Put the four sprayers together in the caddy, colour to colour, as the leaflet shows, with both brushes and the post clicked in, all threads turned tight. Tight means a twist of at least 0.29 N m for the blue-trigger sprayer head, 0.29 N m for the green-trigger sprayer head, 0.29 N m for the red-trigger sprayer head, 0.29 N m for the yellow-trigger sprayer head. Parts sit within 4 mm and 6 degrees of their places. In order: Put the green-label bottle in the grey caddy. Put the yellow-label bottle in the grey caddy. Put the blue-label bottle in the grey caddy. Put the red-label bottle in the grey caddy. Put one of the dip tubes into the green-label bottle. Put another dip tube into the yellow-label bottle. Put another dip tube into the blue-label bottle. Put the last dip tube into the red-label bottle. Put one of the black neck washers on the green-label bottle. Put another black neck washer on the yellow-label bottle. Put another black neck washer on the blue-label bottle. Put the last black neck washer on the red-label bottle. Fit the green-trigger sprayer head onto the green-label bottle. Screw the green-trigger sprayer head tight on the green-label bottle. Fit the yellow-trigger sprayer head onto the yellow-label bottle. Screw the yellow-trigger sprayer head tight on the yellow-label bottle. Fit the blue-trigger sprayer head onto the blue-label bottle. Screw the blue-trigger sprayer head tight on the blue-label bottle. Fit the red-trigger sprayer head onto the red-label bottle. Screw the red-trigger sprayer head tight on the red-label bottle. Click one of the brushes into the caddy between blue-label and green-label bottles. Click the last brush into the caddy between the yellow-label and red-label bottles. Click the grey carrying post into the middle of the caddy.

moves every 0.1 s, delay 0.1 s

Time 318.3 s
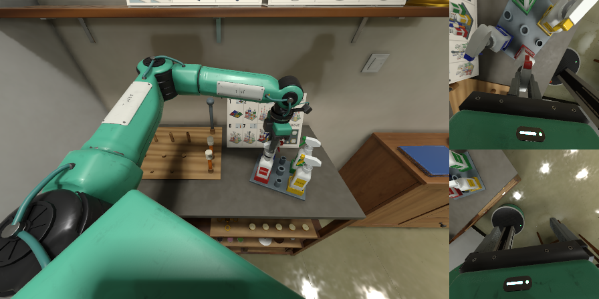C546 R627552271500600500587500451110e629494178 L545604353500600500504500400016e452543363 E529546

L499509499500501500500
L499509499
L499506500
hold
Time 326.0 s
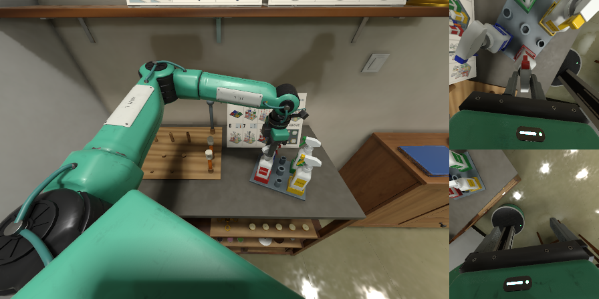C546 R627552271500600500587500451110e629494178 L544609353500600500507500400038e452545363 E529546

L499499500500454500540
L499499500501442500526
L499500499500439500500
L499499499500439499500e502494499
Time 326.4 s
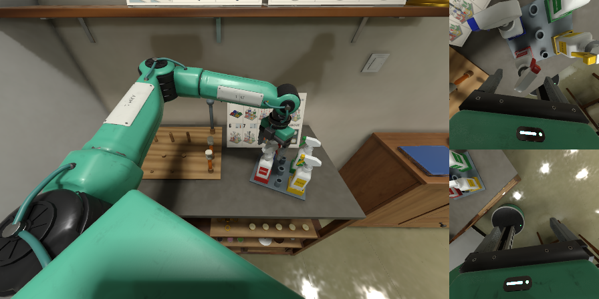C546 R627552271500600500587500451110e629494178 L544609353500600500566500425093e453543363 E529546

L498499500501439499500
L498499500501439500500
L498500499500440500500
L499499499500440499500e502495499
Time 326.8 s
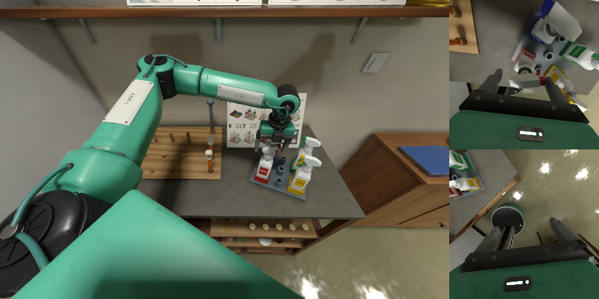C546 R627552271500600500587500451110e629494178 L544609353500600500600500503093e453541363 E529546

L499499500501439499500
L499499499501439500500
L498499499500439500500e503492498
L498499499500440499500
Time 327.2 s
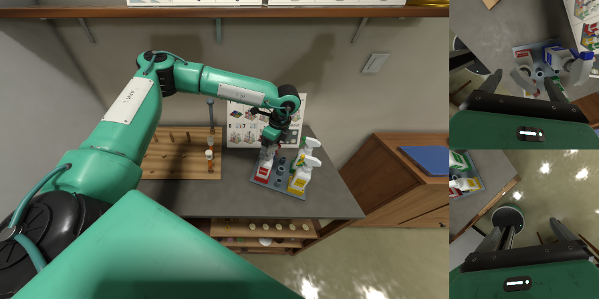C546 R627552271500600500587500451110e629494178 L544610353499600500561500579093e454539362 E529546

L499499500501440499500
L499499499501439500500
L499499500500439500500
L499499500500439499500e503492498
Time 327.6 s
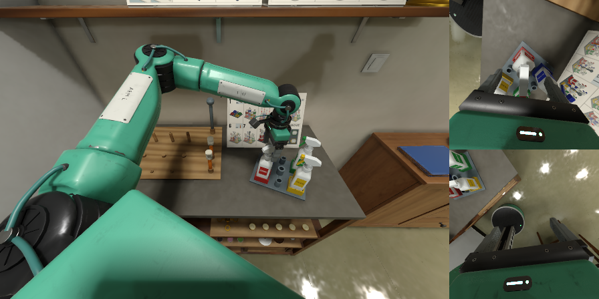C546 R627552271500600500587500451110e629494178 L544609353499600500480500598093e454535361 E529546

L499499500501439499500
L498499499501439500500
L498499498500439500500e504491497
L499499499500439500500
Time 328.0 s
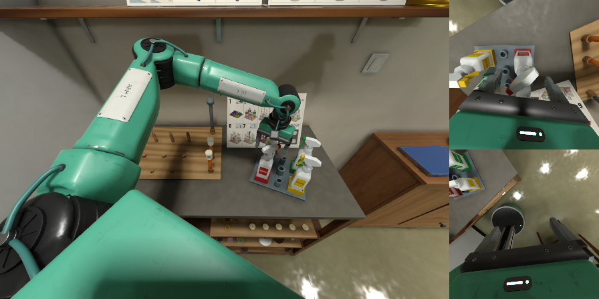C546 R627552271500600500587500451110e629494178 L544610353500600500412500547093e455532361 E529546

L499499500501439500500
L498499500501440500500
L498499500501440499500e504488496
L498500499500440500500
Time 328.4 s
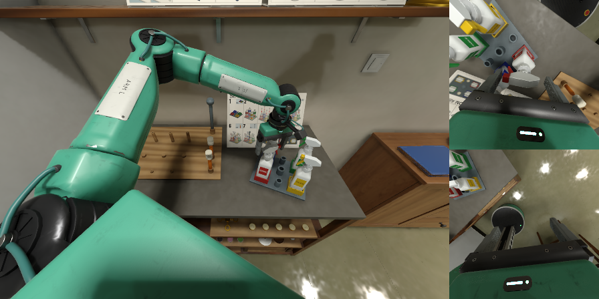C546 R627552271500600500587500451110e628494178 L544609353500600500407500463093e456527359 E529546

L499499499500443500460
L499499499500464500460
L499499500500486500460
L499499500500498500460
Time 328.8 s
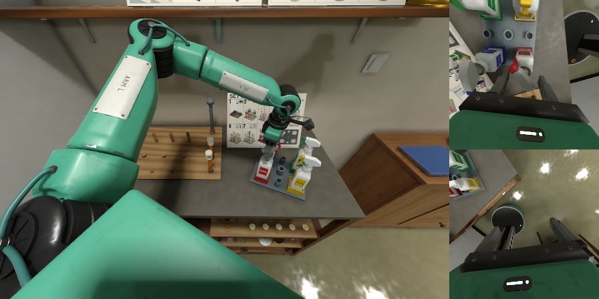C546 R627552271500600500587500451110e629494178 L544610353500600500449500414053e457523358 E529546

L498499500500500500460
L498499500500500499475
hold
hold
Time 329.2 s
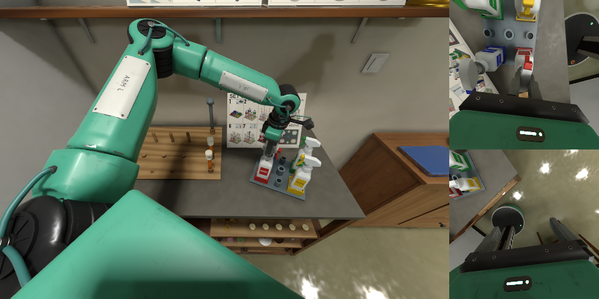C546 R627552271500600500587500451110e629494178 L544610353500600499449500414016e457523357 E529546

hold
hold
L499500499500525500500
L499500499500549500500
L498500499500560500500e499511504
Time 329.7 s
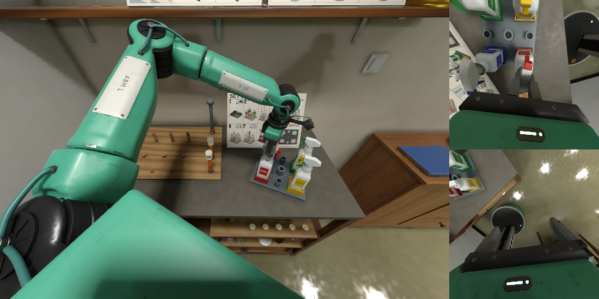C546 R627552271500600500587500451110e629494178 L544610353500600500439500421016e456524358 E529546

L498500499500560501500
L498500499499561501500
L498500499499561501500
L498500499499562501500
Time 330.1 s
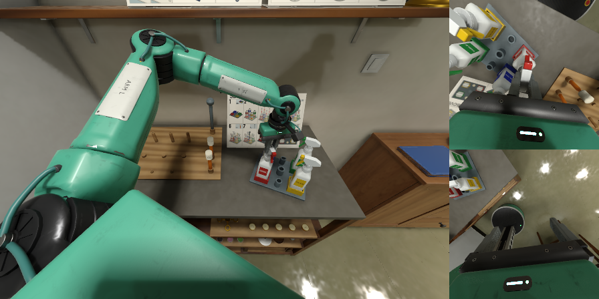C546 R627553271500600500587500451110e629494178 L545610353500600501400500494016e455529359 E529546

L497500499499561501500e501509502
L497500499499561501500
L497500499499560502500
L497500499499561502500
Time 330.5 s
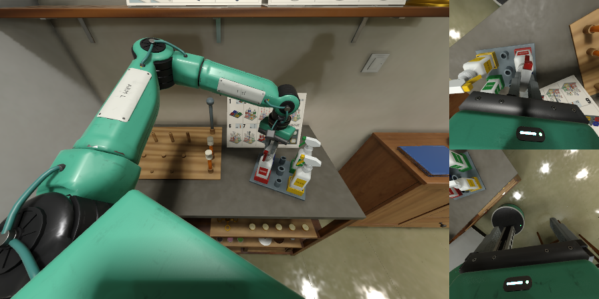C546 R627552271500600500587500451110e628494178 L545610353501600500432501573016e454533361 E529546

L497500499500561502500e502508502
L496500499500561502500
L496500500500561502500
L497500501500561502500
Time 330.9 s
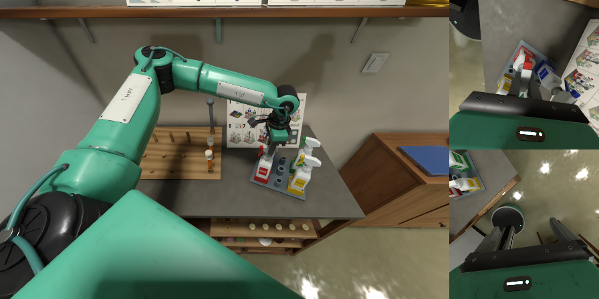C546 R627552271500600500587500451110e628494178 L545610353502600500512500599016e453537362 E529546

L497500501501561502500e503506501
L497500501501561502500
L497500501501561501500
L498500501501560501500e503503500
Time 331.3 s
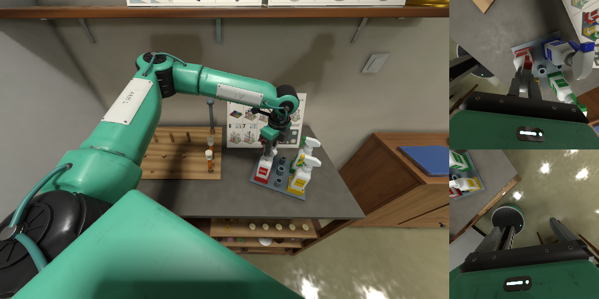C546 R627552271500600500587500451110e629494178 L545610353501600499584499554016e453540363 E529546

L498500501501561501500
L498500500501561501500
L498500500501562501500
L498500500501561501500e501505501
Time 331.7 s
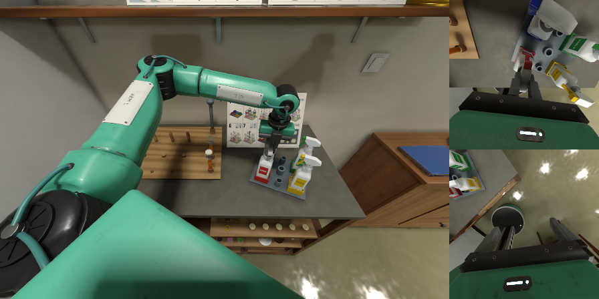C546 R627552271500600500587500451110e628494178 L545610353501600499595499470016e453542363 E529546

L498500501501561501500
L498500500500561500500
L498500500500557501511e503502500
L498500499500537501500
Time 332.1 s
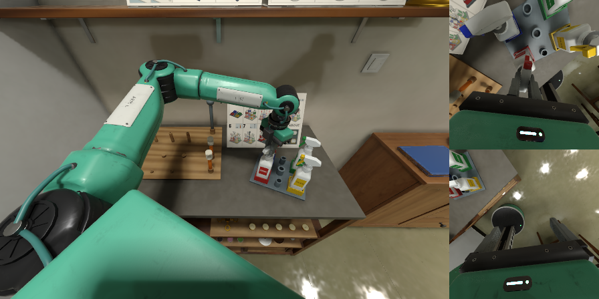C546 R627552271500600500587500451110e629494178 L544610353501600500538499408016e452545363 E529546

L499499499
L499499499500502500500
L499499500500496500540
L498499500500476500540
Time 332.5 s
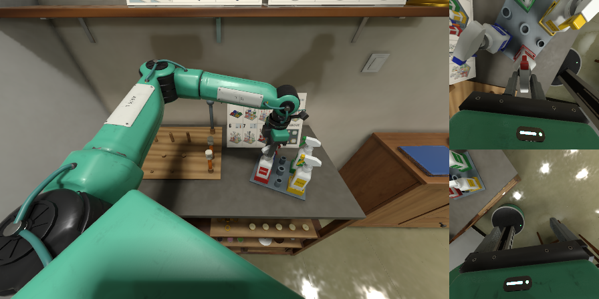C546 R627552271500600500587500451110e628494178 L544610353500600500506500400027e453544363 E529546

L498499499501453500540
L499499499501442500526
L499499499501439499500
L499499500500439499500e501494499
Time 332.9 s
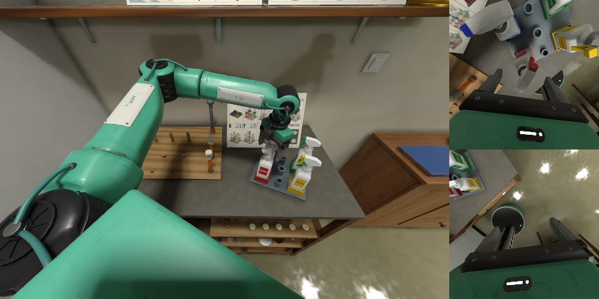C546 R627552271500600500587500451110e629494178 L544610353500600500558500418093e453544363 E529546

L499499500500439499500
L499499499500439500500
L498500499500440500500
L498499500501439500500e502494499
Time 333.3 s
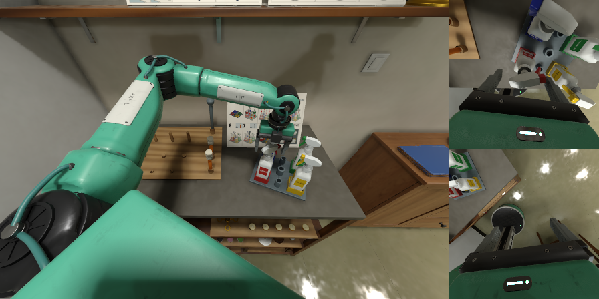C546 R627552271500600500587500451110e629494178 L545610353500600500600500492093e453541363 E529546

L499499500501439499500
L499499499501439499500
L498499499500440500500e501494499
L498499500500440500500
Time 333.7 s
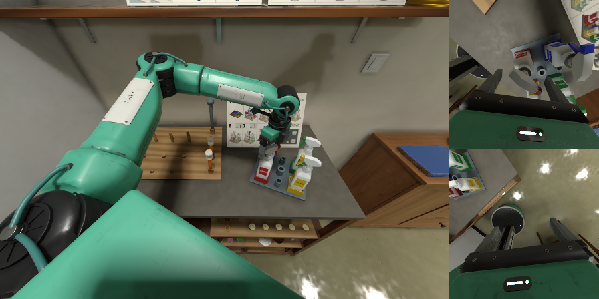C546 R627552271500600500587500451110e629494178 L544610353500600500570500572093e453539362 E529546

L499499500501440500500
L499500499501439499500e503492498
L499499499501439499500
L498499499500439500500
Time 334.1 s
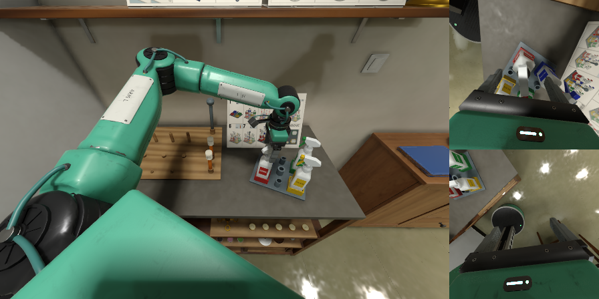C546 R627553271500600500587500451110e629494178 L544611353500600500491500600093e454536362 E529546

L499499499500439500500
L499499500501440500500e504490497
L499499500501439500500
L499499499501439499500
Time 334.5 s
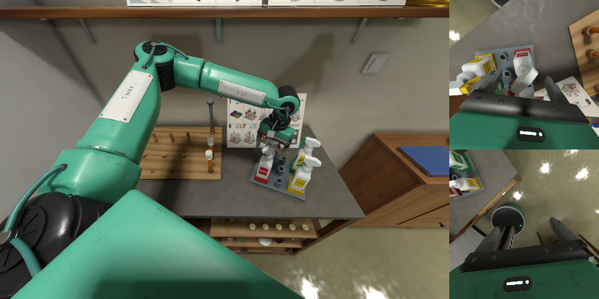C546 R627552271500600500587500451110e629494178 L544610353500600500418500557093e455533361 E529546

L498499499501439499500
L498499499500439500500e504488496
L499499500500438500500
L499499500501439500500
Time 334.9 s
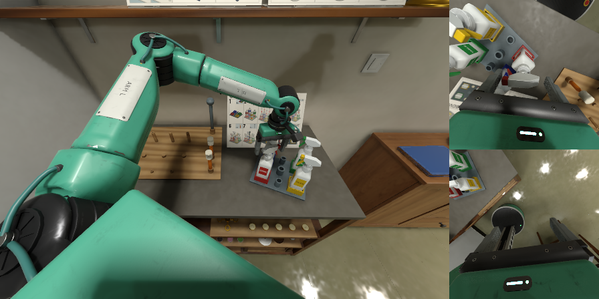C546 R627552271500600500587500451110e629494178 L544610353500600500404500474093e456528359 E529546

L499499499500444500460
L498499499500464500460
L498499500500485500460
L498499500500498500460
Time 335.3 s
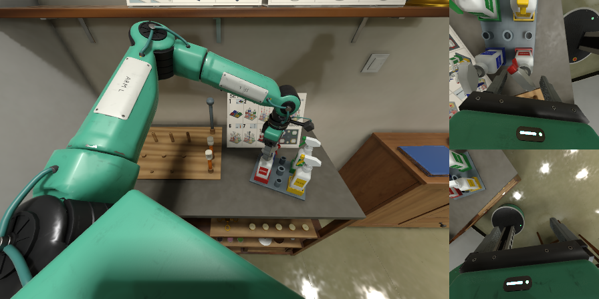C546 R627552271500600500587500451110e629494178 L544610353500600500447500415061e457524358 E529546

L499499500500500499460
L499500499500500499490
L499500499500500500492
L499500499500500500492
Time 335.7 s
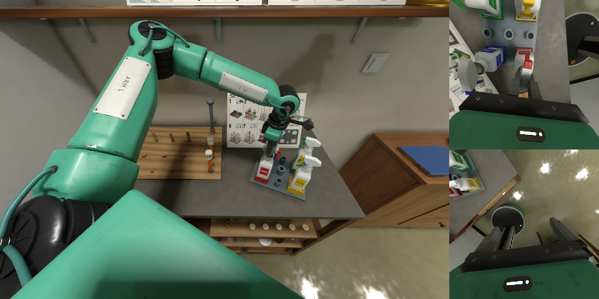C546 R627552271500600500587500451110e629494178 L544610353500600500449500414017e457524358 E529546

L499500499500500500492
hold
hold
hold
L498500500500524500500
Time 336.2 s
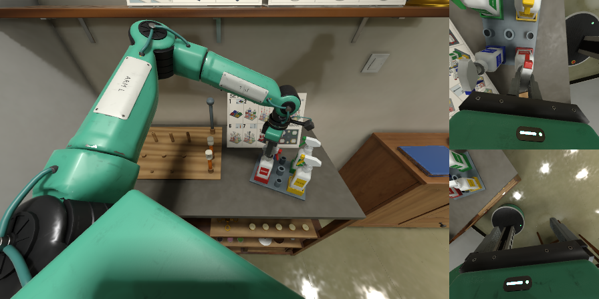C546 R627552271500600500587500451110e629494178 L545610353500600500449500414016e457524358 E529546

L498500500499548500500
L498500499499559500500e498512504
L498500499499559500500
L498500498499560501500
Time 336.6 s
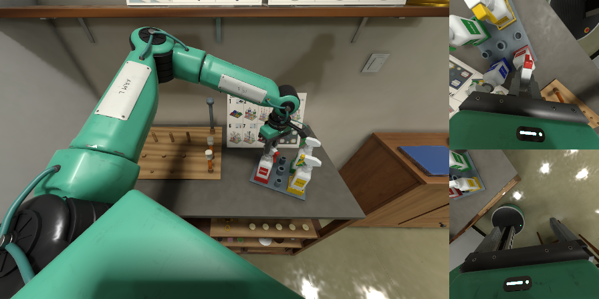C546 R627552271500600500587500451110e629494177 L544610353501600501408501461016e456527359 E529546

L498500498499560501500
L498500498499560501500
L498500498498559501500e501510503
L497500498498560502500
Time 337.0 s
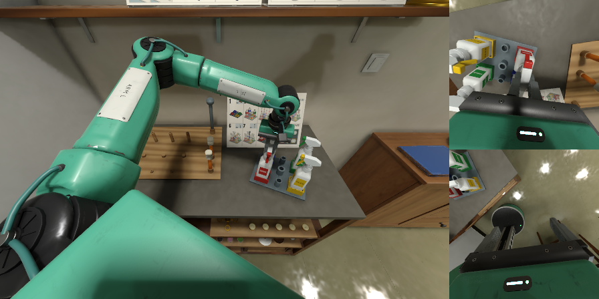C546 R627552271500600500587500451110e628494178 L545610353501600501410500544016e454532360 E529546

L497500499499559502500
L497500499499559502500
L497500499499560502500e501509502
L496500500500559502500
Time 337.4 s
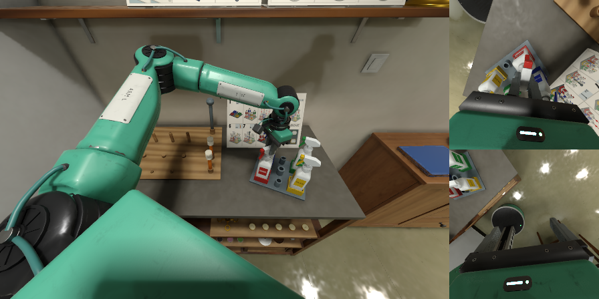C546 R627552271500600500587500451110e628494178 L545610353501600500475500597016e453536362 E529546

L496500500500555502500
L497500500500535502500
L497501500500515502500
hold
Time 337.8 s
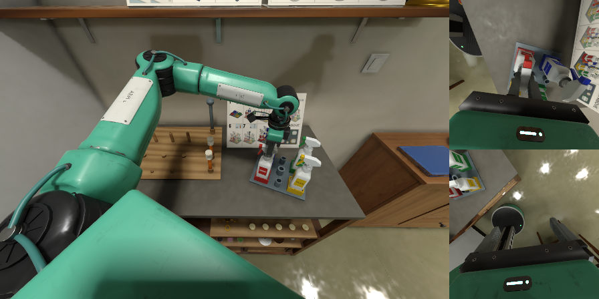C546 R627552271500600500587500451110e628494178 L545610353501600500534500594016e453539362 E529546

hold
L497501500500502501528
hold
hold
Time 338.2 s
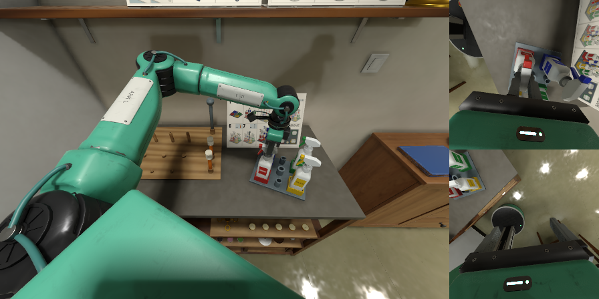C546 R627552271500600500587500451110e628494178 L545611353501600500536500593027e453539362 E529546

hold
hold
hold
hold
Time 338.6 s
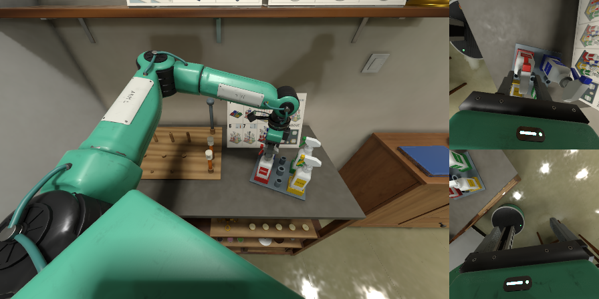C546 R627552271500600500587500451110e629494178 L544611353500600500537500593044e454539362 E529546

hold
hold
hold
L499479499e501487497
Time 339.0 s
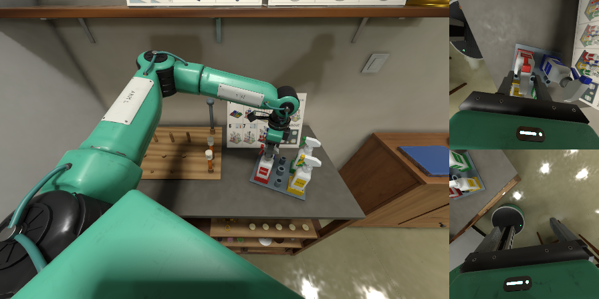C546 R627552271500600500587500451110e629494178 L544611353500600500537500593044e454539362 E529546

L496462499501500500503
L481461501
L464476503
L452489506499499500500
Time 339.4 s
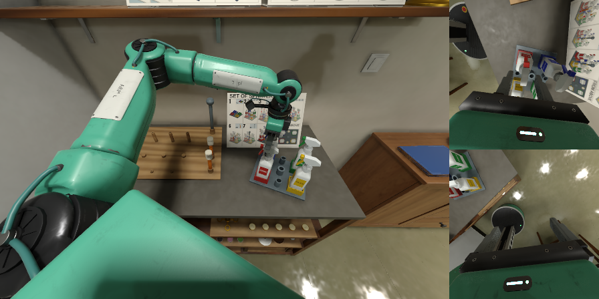C546 R627552271500600500587501451110e628494178 L540599353500600501537499593047e450532361 E529546

L448499507499499500504
L448507507
L450510506500499500503e453508493
L450512505e453508490
